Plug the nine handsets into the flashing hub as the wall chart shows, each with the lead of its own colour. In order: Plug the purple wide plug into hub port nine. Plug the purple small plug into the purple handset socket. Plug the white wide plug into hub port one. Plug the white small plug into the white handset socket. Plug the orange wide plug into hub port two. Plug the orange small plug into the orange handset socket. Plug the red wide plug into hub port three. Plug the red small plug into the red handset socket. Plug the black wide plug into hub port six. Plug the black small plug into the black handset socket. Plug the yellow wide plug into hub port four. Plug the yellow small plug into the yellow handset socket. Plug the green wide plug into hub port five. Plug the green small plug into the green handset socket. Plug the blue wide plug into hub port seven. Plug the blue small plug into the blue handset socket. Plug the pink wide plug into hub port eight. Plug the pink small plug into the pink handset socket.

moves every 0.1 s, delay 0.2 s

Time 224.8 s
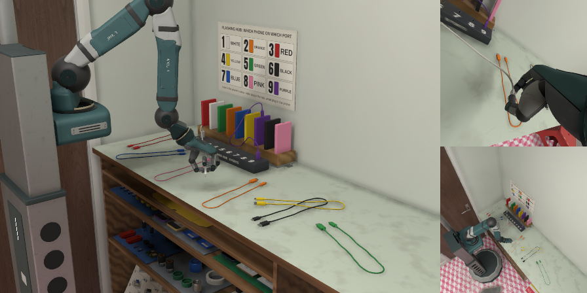C519 R487670670504600500599496510000t518536606i519555607m507545562e454530663

R500524498
R500524498500501500500m500500501
R500521500
R500517502500500500500
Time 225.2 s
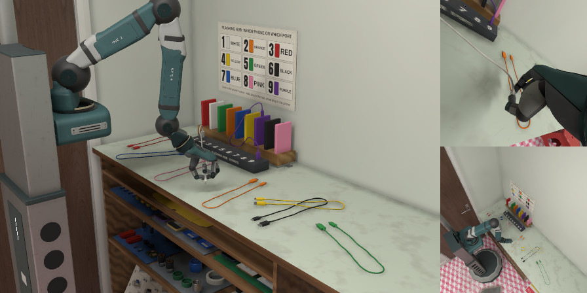C519 R487678671503600500599497512000t518537607i519555607m507545562e460538665

R500512504500499500500t500503498
R499509505500498500500
R500507506
R500507506500499500500
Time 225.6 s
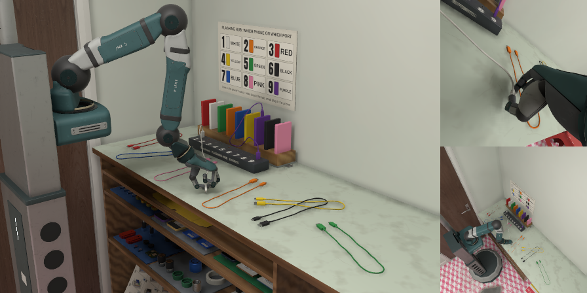C519 R487686672503600500599497512000t518537607i519555607m507545563e464546665

R500507506500499500500
R500507505500498499500t500503499i500498499
R500505504t500501500i500499500
Rt500499500i500501500
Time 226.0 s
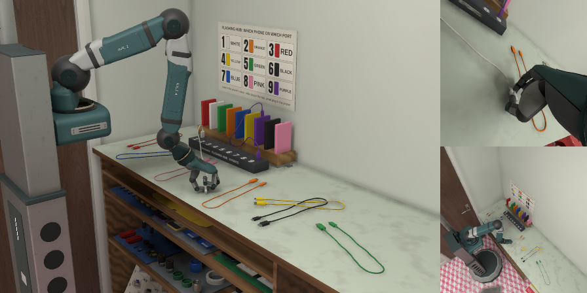C519 R487689674503600500599497514000t518536606i519554607m507545563e465549667

Rt500496501i500503500
Rt500494501i499505500
Rt500493500i499510500m500499505
Rt500492501i499508501m500500506
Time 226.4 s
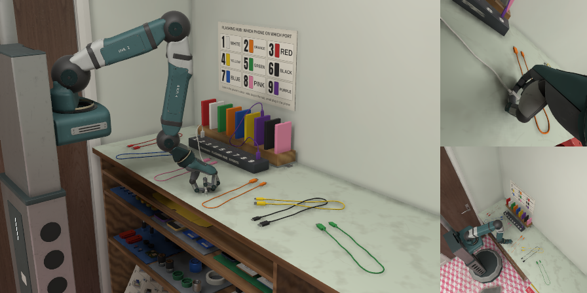C519 R487690675504600500599496515001t517535607i519556607m507545563e466551668

Rm500500506
Rt500496500m500500506
hold
Rt500498499m500499504
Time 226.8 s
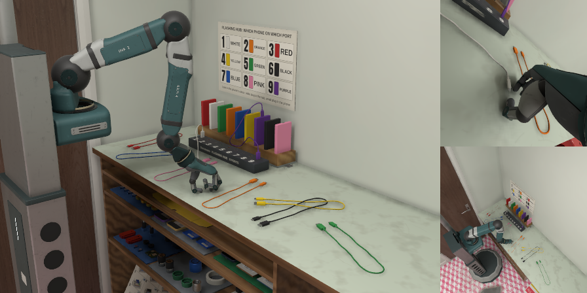C519 R487690675504600500599496515013t517527607i518565608m507545569e465550668

hold
Rt500501500
R500499500t500504500
R500493500
R500486499500501500500
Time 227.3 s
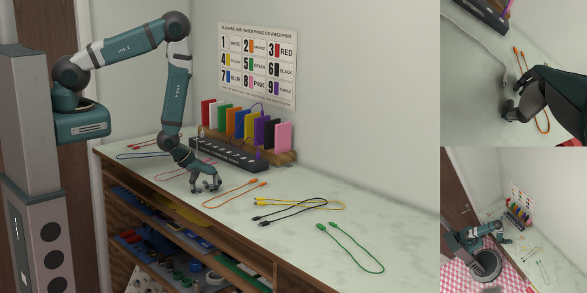C519 R487690675504600500599496515015t517525606i518565608m507544574e466551668

R500482495501503501500t500501500
R500481491502506501500t500503500i500498500
R501484487503508500500t500501499i500498499
R501489486503508500500t500502500i500498500
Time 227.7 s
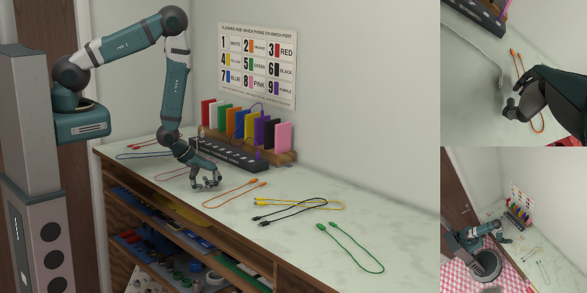C519 R487684674503600501599497512011t517529606i518565608m507544574e462543666

R501494491502505500500t500502499i500497499m500500499
R501498497501502500500t500500501i500500501m499500500
Rt500502499i500498499m500500499
Rt500500501i500501501m500500501
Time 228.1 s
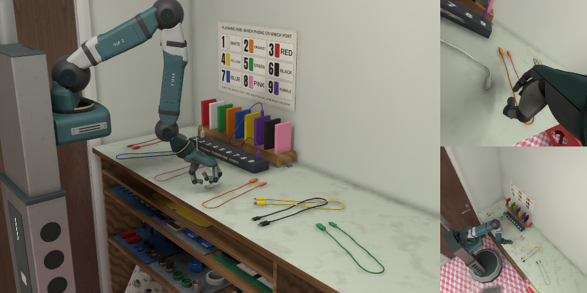C519 R487680670504600505600496503008t517531606i518563607m507544574e461540663

R500500500501501500500t500498500i500503500
R500502504505505498500t500497501
R501504508510510496500
R502505510512512496500
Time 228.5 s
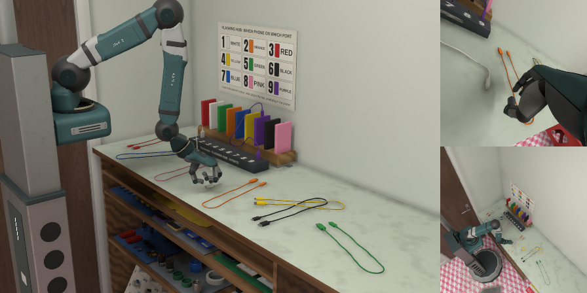C519 R487680670504600507600496501008t517531606i518564608m506543574e462541663

R502505510513512496500
R502505510514512495500
R502505510514511495500
R501506511514511496500
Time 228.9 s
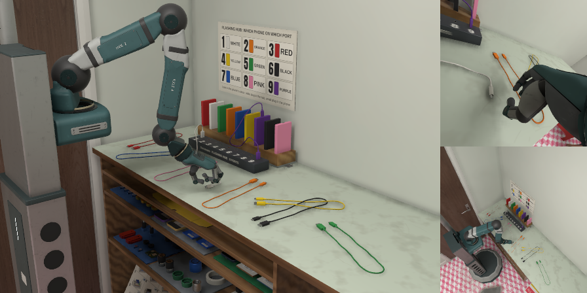C519 R488682674511597521599492485010t517529607i518565608m506544574e464546665

R501506511514510496500
R502505510515510496500
R502505510515510496500
R502505510515509496500
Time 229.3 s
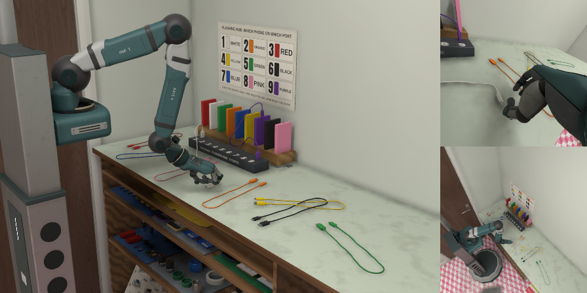C519 R489684680523589540593491465010t517529607i518565608m506544574e467556669

R502506510515508496500
R501509508512507497500
R501511505508504498500
R500511502504502499500
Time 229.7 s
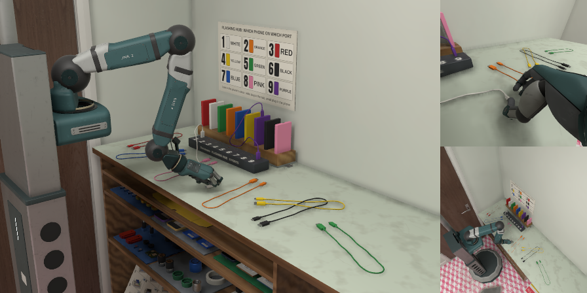C519 R491686685534577555588496452010t517529607i518565608m506544574e469565672

R500509501
R500505500
hold
Rt499504500i500495500
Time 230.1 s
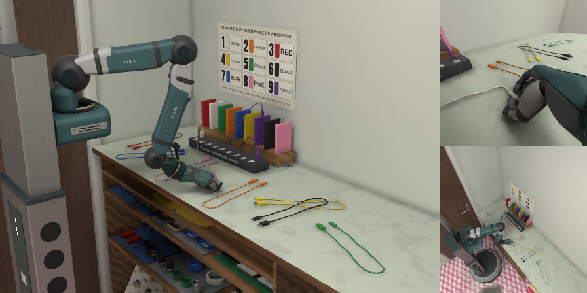C519 R491689686536573558586498449010t518529606i518565608m506544574e470569673

hold
Ri500495500
Rt499503500i500495500
hold
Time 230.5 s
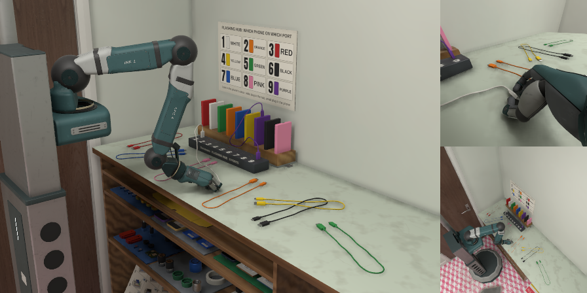C519 R491690686536573558586498449006t518532606i518562608m506544574e470569673

Ri500495500
Rt499502500i500495500
Rt499503500
Rt499501501i500499500
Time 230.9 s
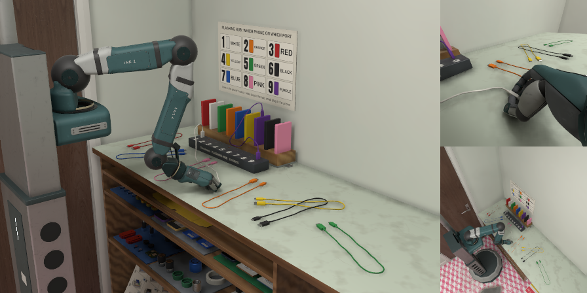C519 R491690686536573558586498449002t518534606i518558608m506544574e470569673

Rt499500500i500499499m500500499
Rt500502498i501497497m500500497
hold
Rt500503498i501495498m500500497
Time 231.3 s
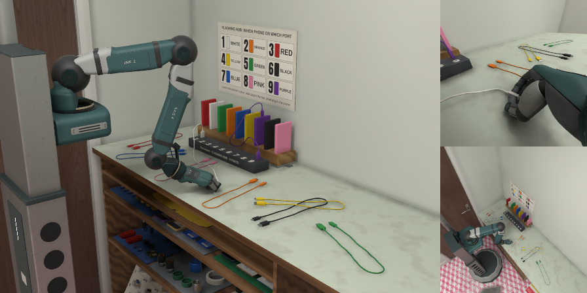C519 R491690686536573558586498449000t518535606i519556608m506544574e470569673

R500498500t499503499i500496499m500500497
R500496500t499502500i500498500m500500497
R500494500m500500497
R500494500m500500497
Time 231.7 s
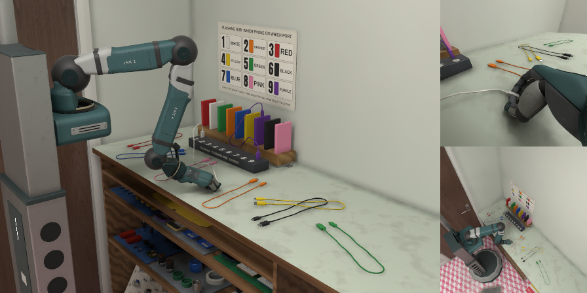C519 R491689686536573558586498449000t518535605i519554607m507544570e470569673

Rm500500497
R500499500m500500499
hold
Rm500500501
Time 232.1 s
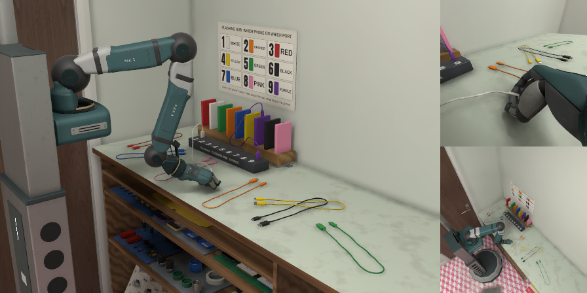C519 R491688686536573558586498449000t518535606i519554608m507544566e470567673

R499500500499500501500
R496502497494497503500
R493503494488493506500
R493503493486491507500
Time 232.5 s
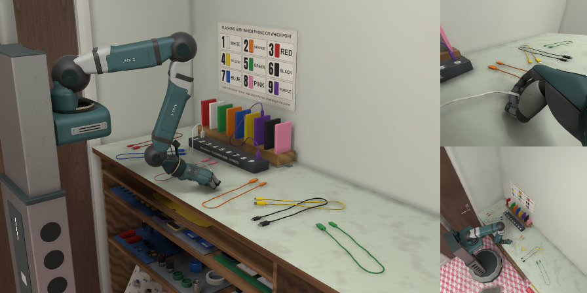C519 R491688686535574557587498450000t518535606i519554608m507544567e470567673

R493503493486491507500t501503499i501497499
R495502493486490504500
R498500494486488502500
R500500496486488500500i500498499
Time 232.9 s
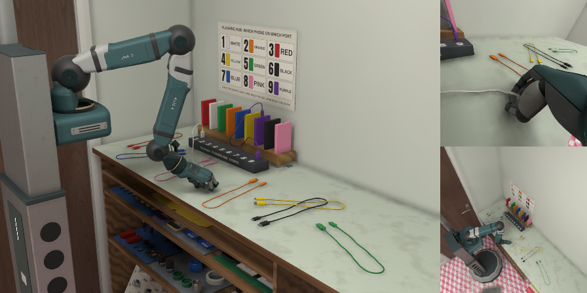C519 R487690682521587544592497462000t518536606i519554608m507544567e469561671

R500500496486487500500
R501500496487487500500
R501500496487487500500
R501500496487487499500
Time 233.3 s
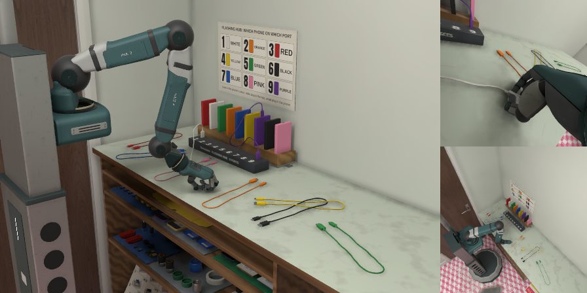C519 R487690679514595528598491481000t519536606i519554608m507544567e468557670

R501499496487487499500
R501499496487487500500
R501500497488487500500m500500499
R500500497488487499500
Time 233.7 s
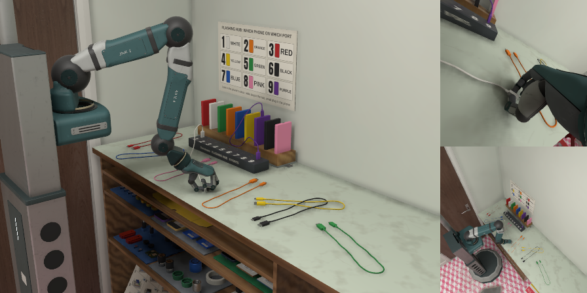C519 R487690677511599509599489505000t519536606i519554608m507544567e467554669

R500500496488487499500
R501500496488487500500
R501500496487486500500
R500500497488486500500
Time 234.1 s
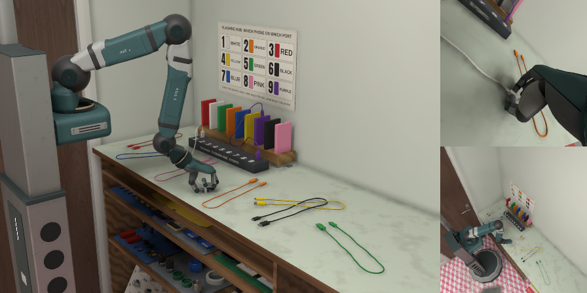C519 R487690675512599493596491526000t519536606i519554608m507544566e466552669

R500500497488486499500
R500500496488487498500
R500500495488487497500
R500500495489487494500
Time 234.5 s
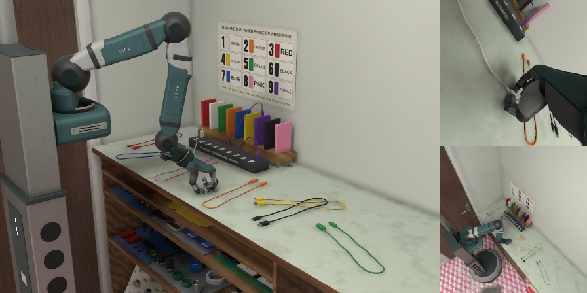C519 R487689672516596478588496547000t519536606i519554608m507544566e466551669

R500500495489488491500
R500500495490489491500
R500500494489489491500i501497498
R500501494489489490500m500500499
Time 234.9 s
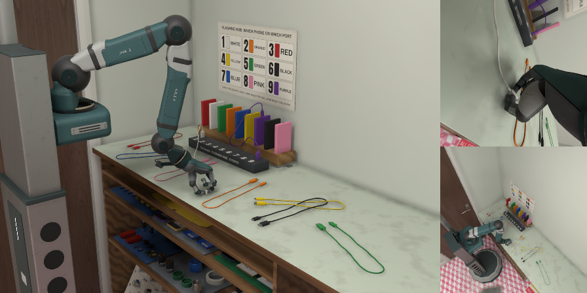C519 R488689670532589467578496563000t519536606i519554608m507544566e467555669

R499501495489490490500i500497499
R499500497490491492500i500497499
R500500499492493494500t500503499i500496499
R500500505498497499500t500504499i501496498m500501499
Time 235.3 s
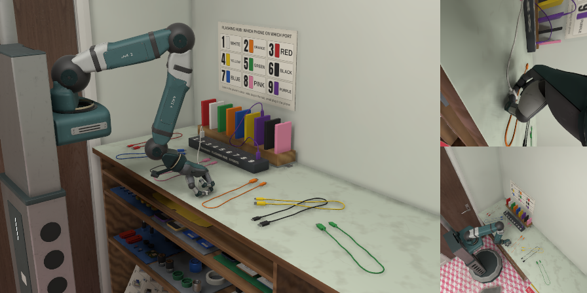C519 R488689668548578459567497574000t519536606i519554608m507544565e469561669

R500501510503500503500t500502499i501497499
R500501513505501505500i500498499
R500500514505502506500m500499501
R500500514507504507500
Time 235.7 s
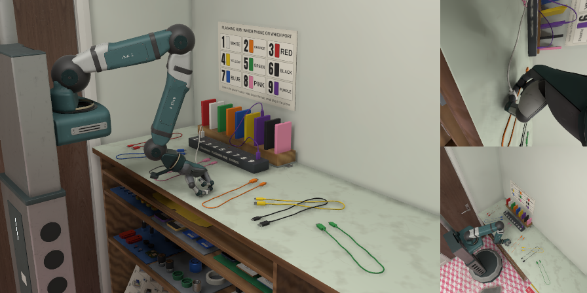C519 R488689671548579461565498576000t518535606i519554608m507545565e468560672

R500500514510507508500m500499502
R500500513511509509500
R500501512511510509500
R500501512511511509500
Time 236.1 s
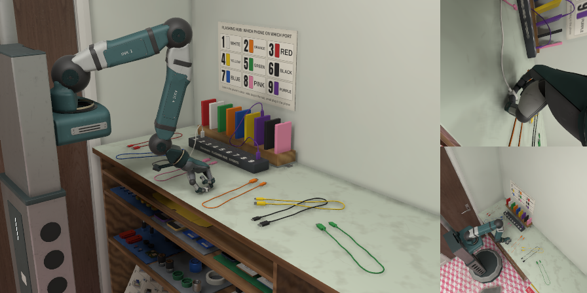C519 R488689676537587468571496570000t518535606i519554608m507544566e467556674

R499500512511511509500
R500500512511512509500t500503499
R500501511510512509500
R500500507506507506500
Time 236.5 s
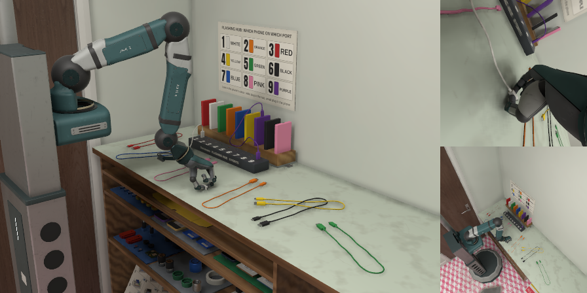C519 R487690682518596479583496555000t518535606i519554608m507544567e464551676

R500500503
hold
hold
Rt500502499i500499499
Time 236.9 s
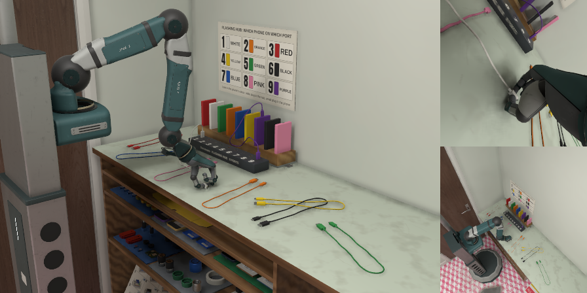C519 R487690684511598484587498549000t518536606i519554608m507544567e463550677

Rt500501500i500499500
Rt500499500i500501500
Rt500496500i500503500
Rt500494500i499505500
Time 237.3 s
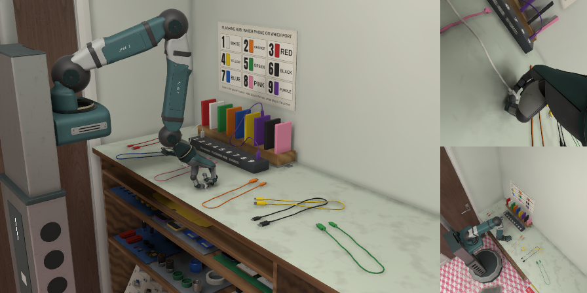C519 R487690684511598484587498550000t518535606i519554608m507544567e463550677

Rt499491501i498512500m500500502
Rt499496501m500500505
Rt500499500i499510500m500500506
R500499500m499500505
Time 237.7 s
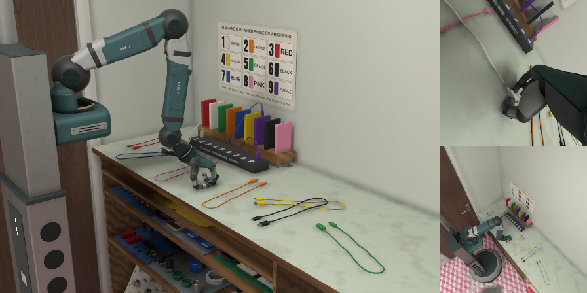C519 R487690684511598483587498550010t518528606i518562608m507544568e463550677

R500492500i500501500
R500484500500499499500t500502500i500496500m500500502
R500481499497496497500m500500501
R501483498494492495500t499500500i500499500
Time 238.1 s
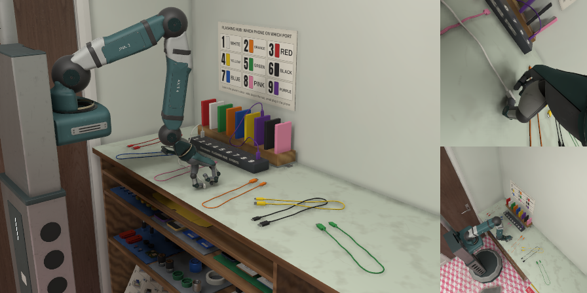C519 R487686684512598483587498550012t518529606i517568608m506544573e462546677

R502486498493490494500t500502499i500499499m500500499
R502489499493490494500t500501500i500498500m500500501
R501494499495493496500t500500499i500497499m500500499
Rt500501499i501496499m500500498
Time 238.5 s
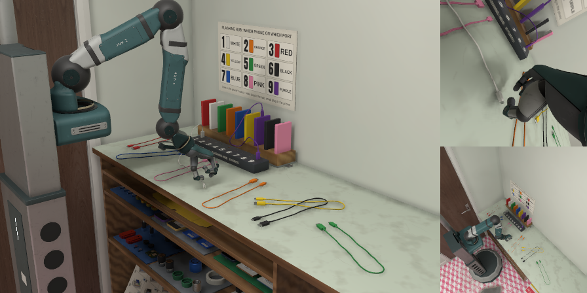C519 R488680684521595478580496560009t517530606i517566607m506543574e460542676

Rt500499500i500499500m500501500
Rt500502500i500498500m500500499
R500501500501501501500t500502501i500498501m500500502
R499502501505506503500t500501500i500499500m500500501
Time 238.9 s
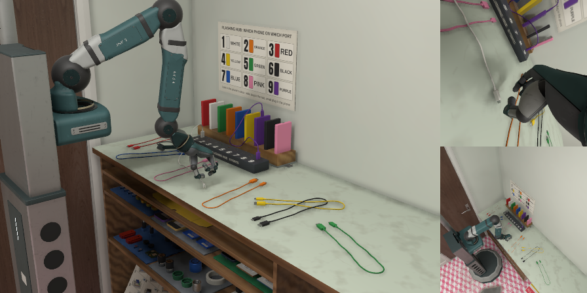C519 R488679683525594475577496563007t517531605i518563607m506544573e459542677

R498504501509511504500t500501501i500499501
R498505501510513505500t500501499i500498499
R498505501511513505500t500500501i500500501m500500501
R497504502511514505500t500502499i500498499m500500499
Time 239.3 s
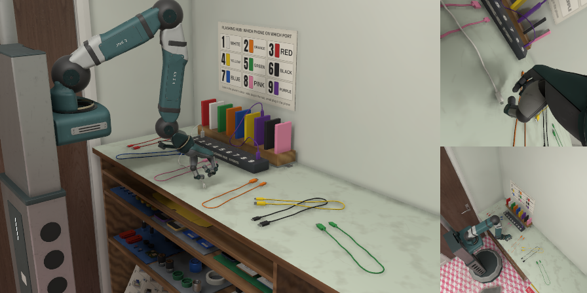C519 R487681684518597481584495554005t517532606i518562608m506544574e460542676

R497504502511514505500t500500501i500500501m500500501
R498505501510513505500
R498506501510513504500m500500501
R498508501509512504500
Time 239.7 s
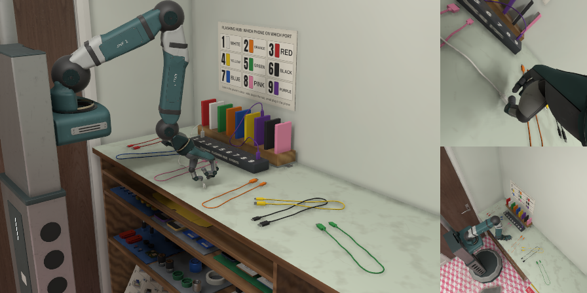C519 R486683685508600495594494535003t517534606i518561608m506543574e460543676

R498510501507509503500i500500499
R499510501
R498509500501501501500
R495505499
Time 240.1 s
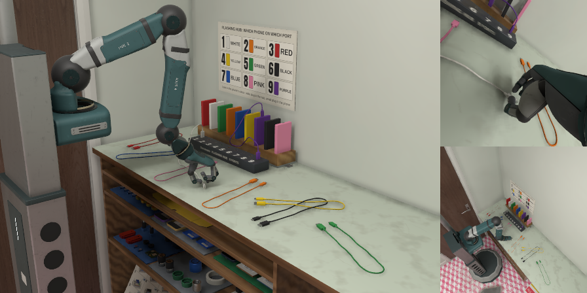C519 R485687686503600505598496519004t517533607i518561608m506543574e463548676

R491502498
R489500498
R490499499
R497499500
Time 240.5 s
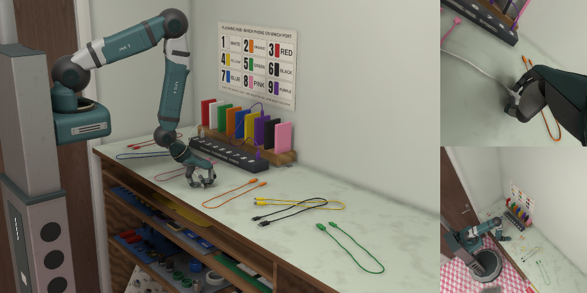C519 R482688686502600505598497519004t517533607i518561608m506543574e463549676

R503500500
R506502501
R506504501
R504506500
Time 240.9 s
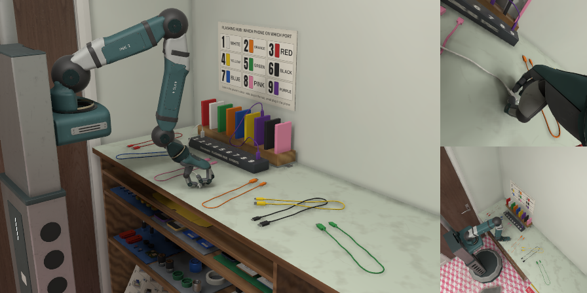C519 R482689686502600505598497519004t517533607i518561608m506543574e463549676

R501506500
R501504500
hold
hold
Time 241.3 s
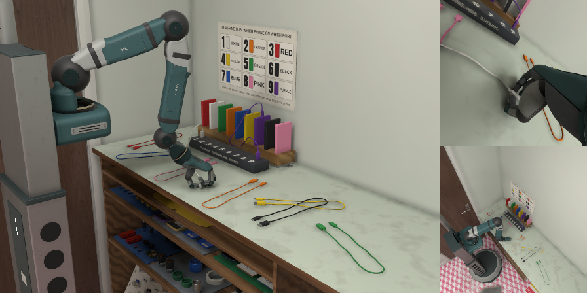C519 R482690686502600505598497519003t517534606i518561608m506543574e464551676

Rt500504501i500496501
hold
Ri500495500
Ri500495500
R499503500t500497500i500499500
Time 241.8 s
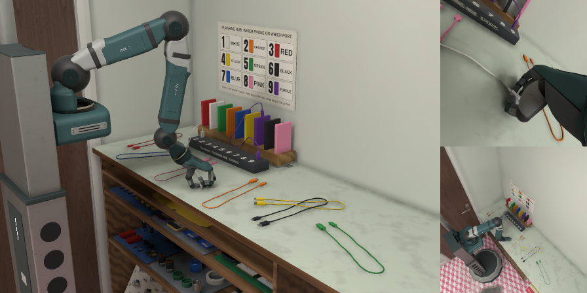C519 R483690686502600505598497519000t517536606i518558608m506543574e464551676

Rt501499499i501498499m500500498
R499503500500500500500t501501499m500500497
Rt501502499i501498499m500500497
Ri500498500m500500497
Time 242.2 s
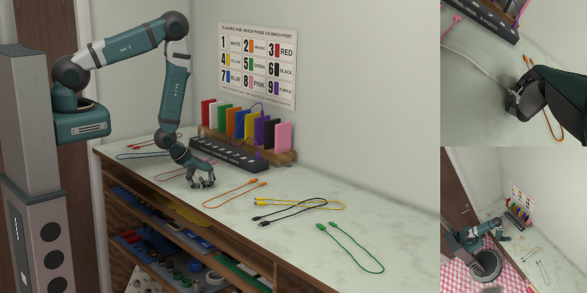C519 R483690686502600506598497519000t517536605i519556607m506543573e464551677

R500500500m500500497
hold
R500499500t500502500i500498500m500500497
Rm500500497
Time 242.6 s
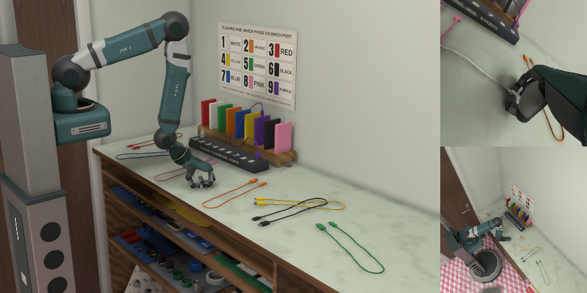C519 R483690686502600506598497519000t518536605i519556607m506544570e464551677

R500499500t500503500i500497499m500500497
R500498500m500500497
R500496500t501503499m500501498
R500496500
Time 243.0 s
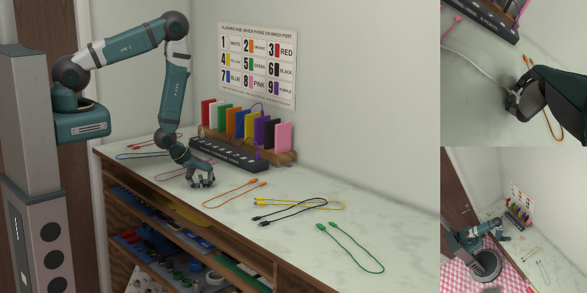C519 R483690686502600506598497519000t517537606i519555608m507544567e464551677

Ri501497498
hold
hold
R504487503499498500500t501505498i501495498m500500499
